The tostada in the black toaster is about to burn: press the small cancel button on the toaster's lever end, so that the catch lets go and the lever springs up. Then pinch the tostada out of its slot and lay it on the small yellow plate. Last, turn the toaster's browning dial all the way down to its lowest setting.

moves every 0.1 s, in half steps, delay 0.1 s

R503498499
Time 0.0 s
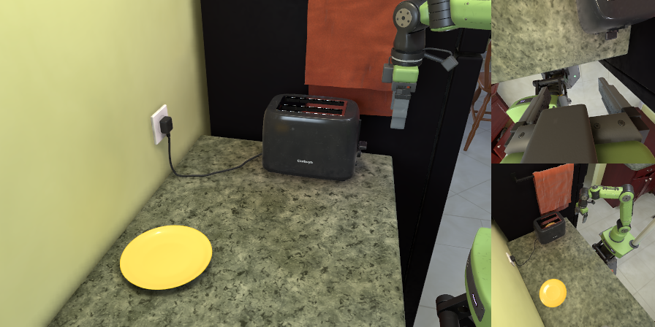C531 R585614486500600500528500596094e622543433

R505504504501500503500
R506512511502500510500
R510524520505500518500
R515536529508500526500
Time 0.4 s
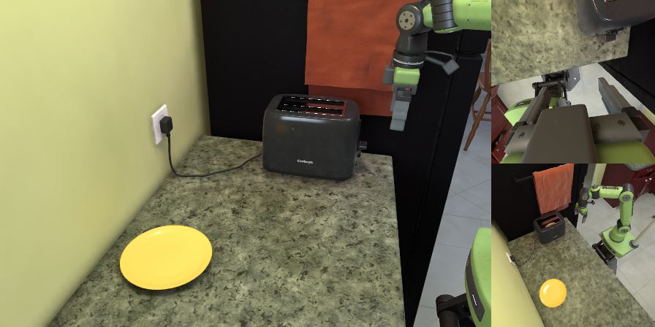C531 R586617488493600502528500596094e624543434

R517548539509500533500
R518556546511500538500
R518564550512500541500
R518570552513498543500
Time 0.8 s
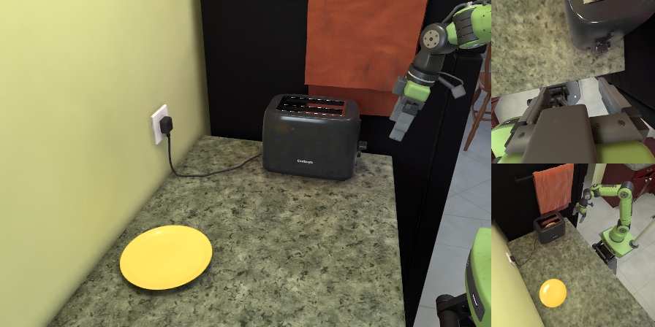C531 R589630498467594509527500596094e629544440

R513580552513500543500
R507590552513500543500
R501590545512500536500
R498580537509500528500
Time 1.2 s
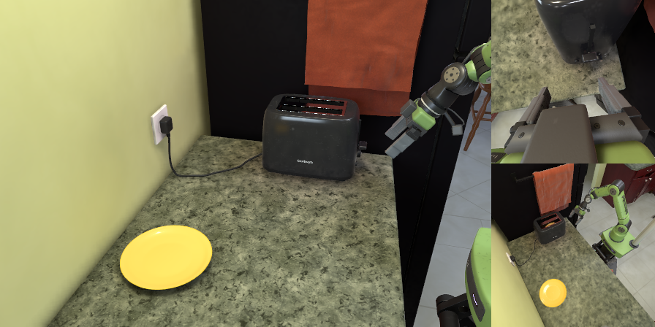C531 R591646508443581515527500596094e633552455

R495564524508500521500
R495544515505500513500
R497524507503500508500
hold
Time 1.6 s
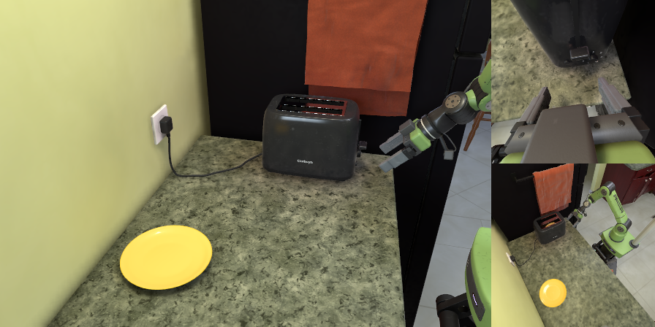C531 R589659513432571519527500596094e637565471

R501500498
hold
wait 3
R502496496
hold
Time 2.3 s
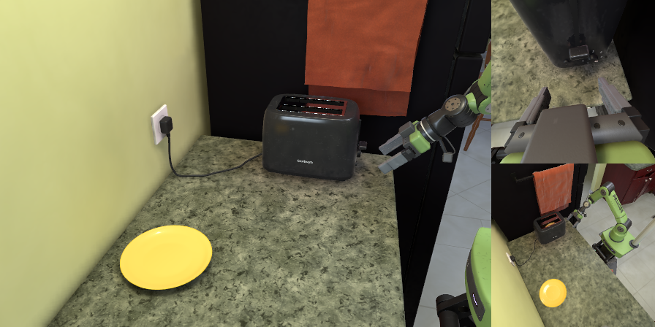C531 R589659513432571519527500596094e637566471

hold
R500500500500500500460
R492506498500500500460
R479512497500500500460
R472516498
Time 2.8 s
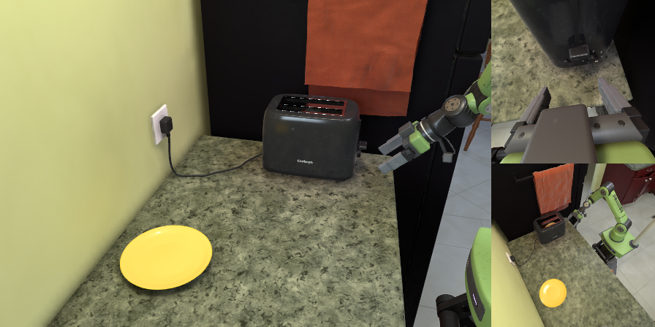C531 R589660513432571519527500596094e637566472

R470518499500500500460
R470516499500500500460
R473512501500500500460
R477506502500500500462
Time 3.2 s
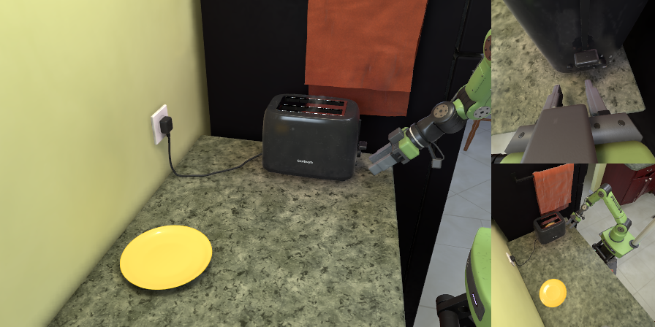C531 R582664513432571519527500596038e633569474

R479500501
R488498501
hold
hold
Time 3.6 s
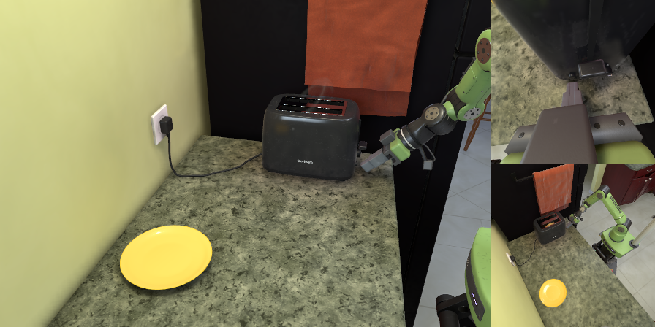C531 R578665513432571519527500596000e630570474

R501496498
hold
R498496499
R496498500
R493498501
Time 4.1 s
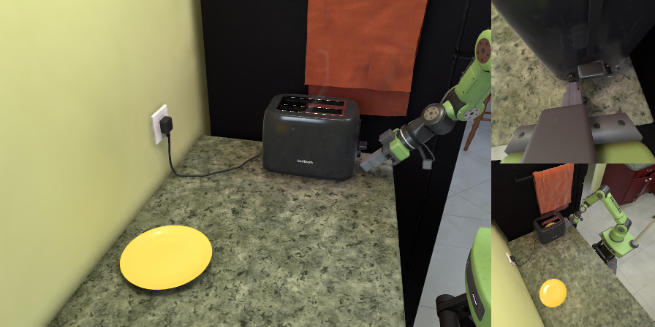C531 R577665514432571519527500596000e630570474

R491498500
R491498500
R493498501
R493496501
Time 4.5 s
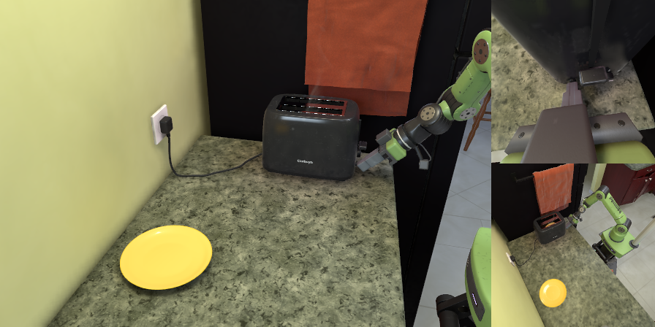C531 R575665514432571519527500596000e629571474

R490496502
R488498501
R499498497
hold
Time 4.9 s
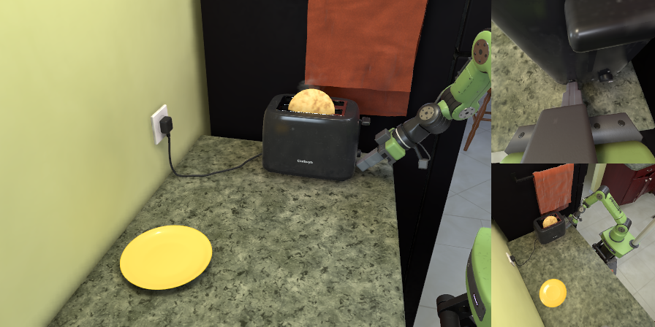C531 R575665514432571519527500596000e628571474

hold
hold
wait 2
R513494495
R529486489500500500510
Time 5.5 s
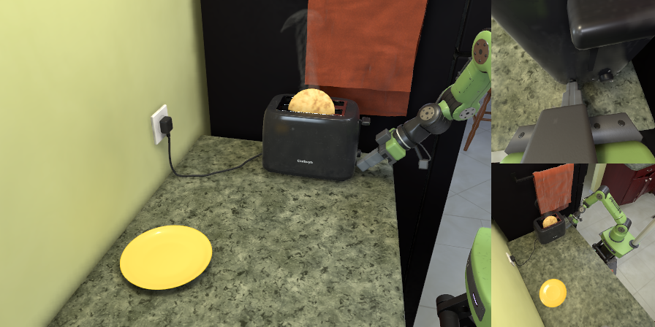C531 R576665514432571519527500596000e629570474

R549472485500502500506
R559454483499502502510
R549426485497502503500
R527398490494502504508
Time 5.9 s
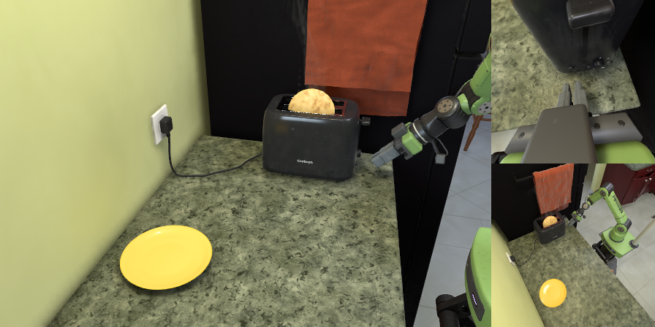C531 R586655511432570519528501596006e636562468

R510386493493502506500
R502382496493502506509
R494384499491502505500
R485386504491502505514
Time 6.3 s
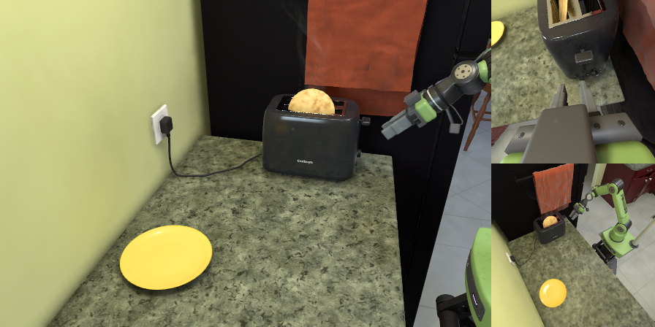C531 R587630511430569516530508595027e639552455

R463398514490502507500
R436414523490504507512
R414442533493504506500
R401468538493502506509
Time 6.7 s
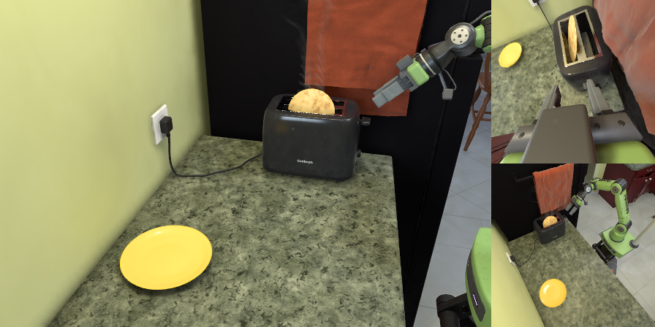C531 R575612515428568514532515594053e636551455

R406484536493502506500
R422490530496504505503
R444494520497502505500
R463496514498502504500
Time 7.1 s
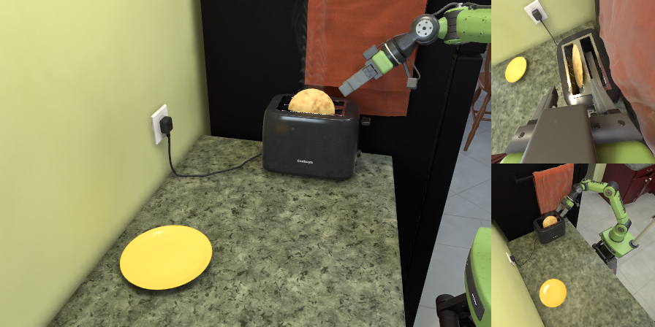C531 R558609522426566512533520592065e630558463

R482498505
R496498500
hold
hold
hold
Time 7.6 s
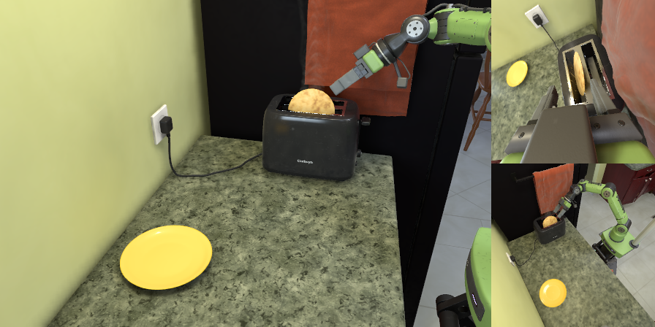C531 R555609523425566512533521592065e628559464

hold
R504498500
hold
R503496497
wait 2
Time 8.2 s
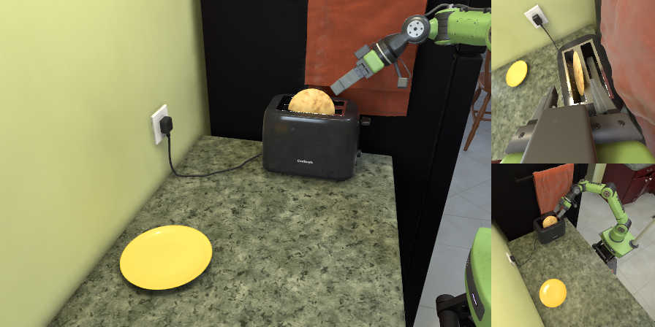C531 R555609523425566512533521592065e629559464

R488510501
R476520504
R467528505
R464530506
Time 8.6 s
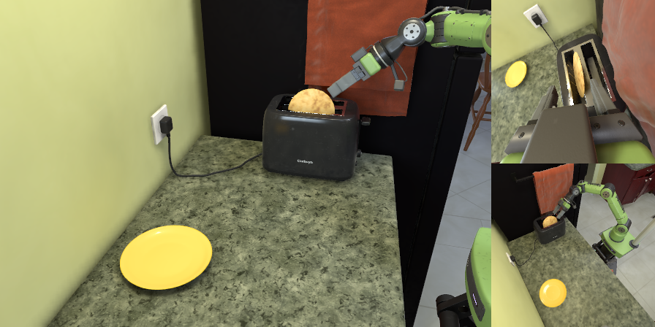C531 R552612524425566512533521592065e626562466

R468526503
R475518502
R487510499
hold
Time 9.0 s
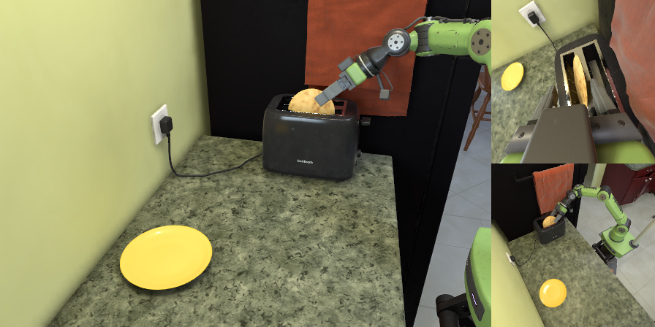C531 R545618524425566512533521592065e622565468

hold
R503496499500500500460
R501496498500500500460
R501496498500500500460
hold
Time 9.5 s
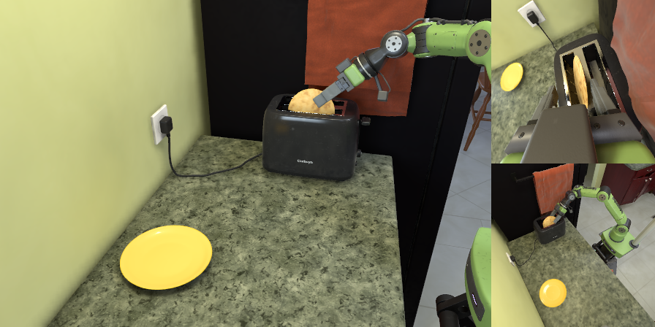C531 R545618525426566512533521592065e622565468

hold
hold
hold
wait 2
R502498496500500500460
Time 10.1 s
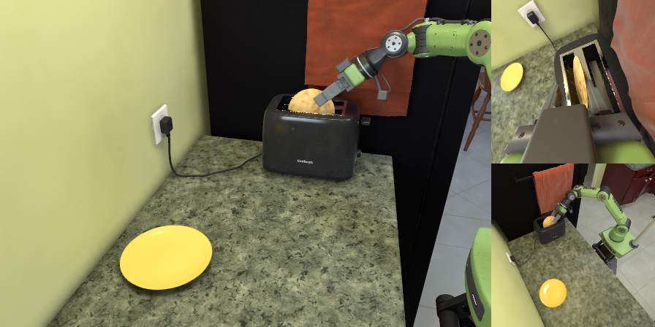C531 R545618525426566512533521592035e622565468

R502498496500500500465
hold
hold
hold
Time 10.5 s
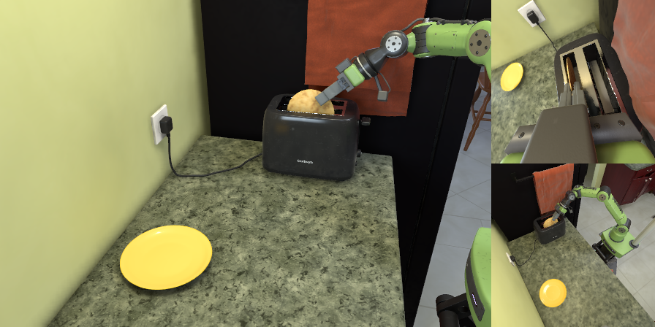C531 R545618525426566512533521592003e622565468

hold
hold
hold
R502480496502498501505
R502462496506498501500
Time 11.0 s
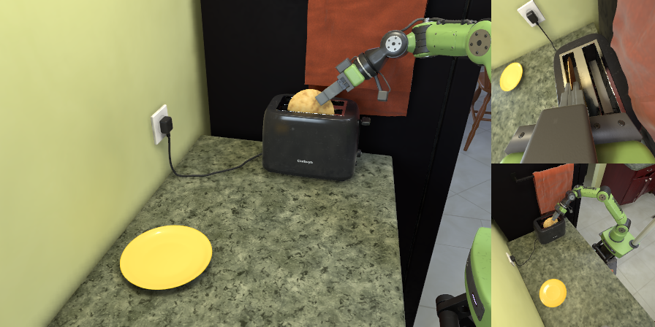C531 R545618525426566512533520592002e622565468

R504442495510496498500
R505426494513496495500
R503416493516496494500
R500414491515494496500
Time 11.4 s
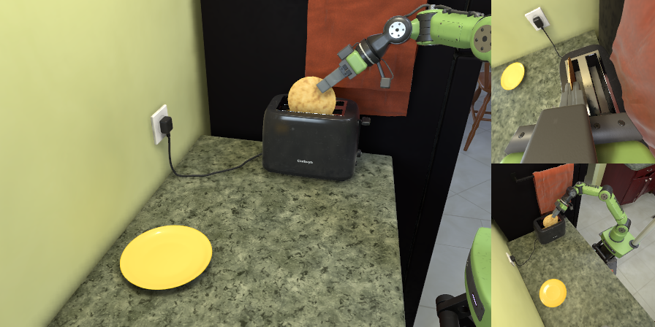C531 R545605524427566516531512594003e623560463

R487422476510498498500
R467438458501504503500
R441474433488510508500
R423512414474516512500
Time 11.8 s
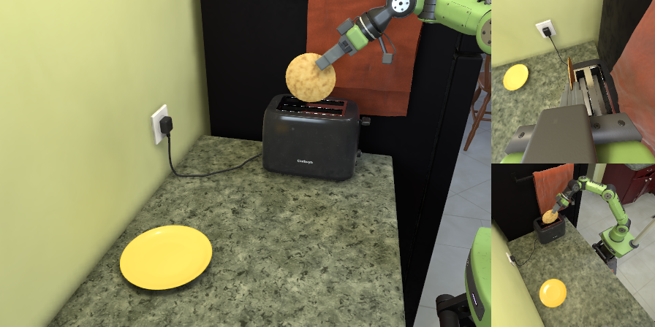C531 R540590517427566518531508595003e620555457

R417530408469520514500
R417532408469520514500
R417532408471520515500
R417532408469520514500
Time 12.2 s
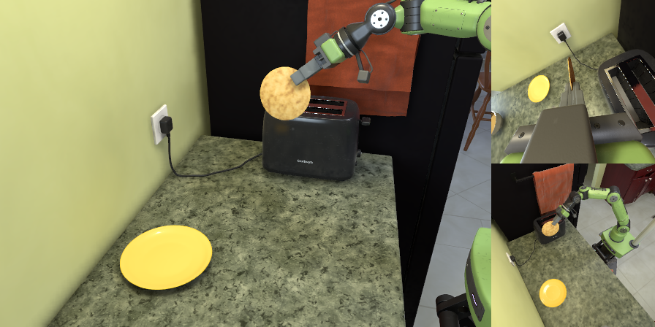C531 R521597498423562515542533585003e613552447

R417532408469520514500
R417532408469518514500
R417532408469518514500
R416532410468520516500
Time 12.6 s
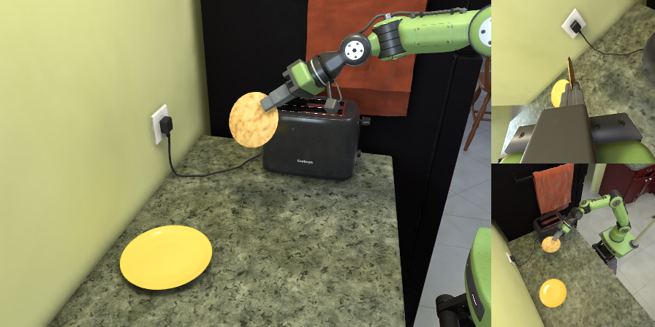C531 R502605477418557512549556567003e604553442

R416534410470520517500
R420538412470520517500
R422548415468520516500
R424558421468520516500
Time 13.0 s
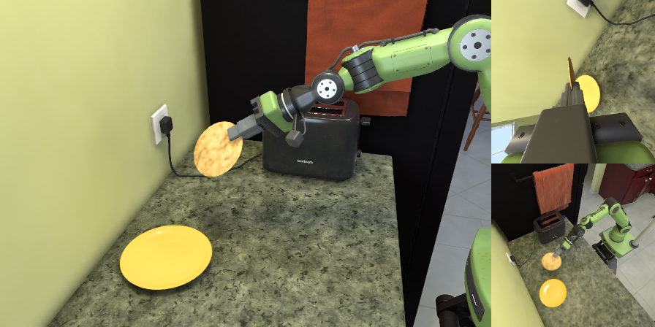C531 R484614458414549512549575544003e591560438

R429570430468520516500
R437582436468520516500
R446592444468520516500
R455596455471520515500
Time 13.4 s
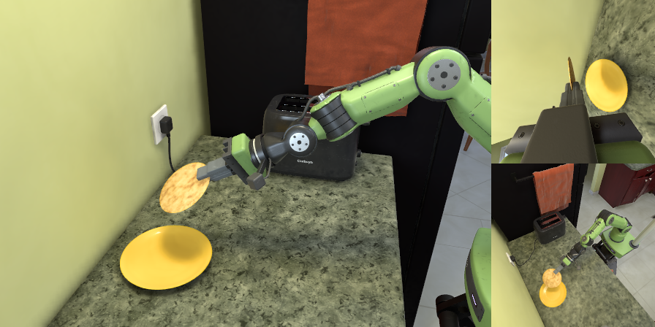C531 R469631442411543514545588517003e576574433

R466586464476516513500
R476572476481512509500
R485552484486508507500
R491534491491506505500
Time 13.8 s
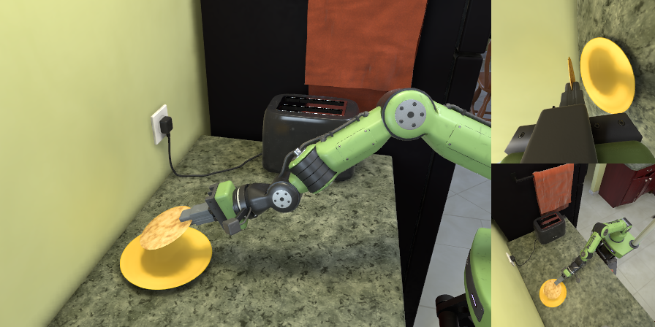C531 R461649434409539517539592496003e567589431

R497516497
hold
R504496502499500502500
hold
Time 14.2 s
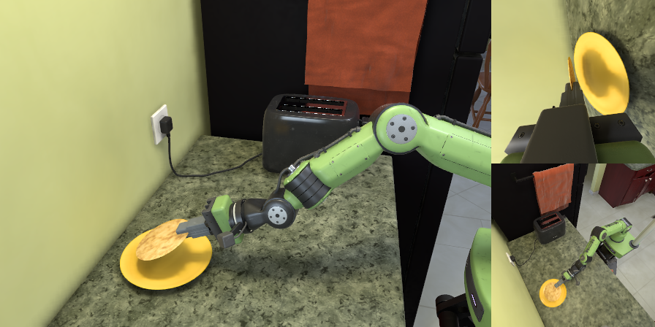C531 R460652433409538518537593493003e566592430

hold
hold
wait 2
R503494503
hold
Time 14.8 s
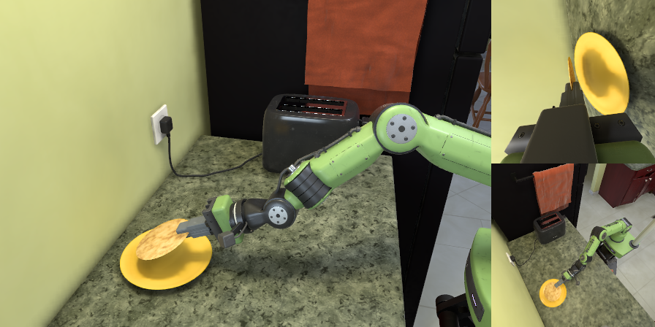C531 R460652434409537518537593493003e566591430

hold
hold
R502506501
R502516501
R504522502
